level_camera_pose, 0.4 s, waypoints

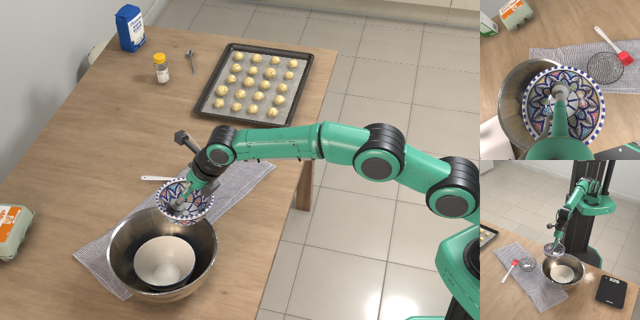R -202 1141 1003, -48 86 14, 57 19 80, 0. Camera 1306, -3 70 71, 100 4 0
R449785501452586514557519580000

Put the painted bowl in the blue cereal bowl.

R437795485450586508548519586000
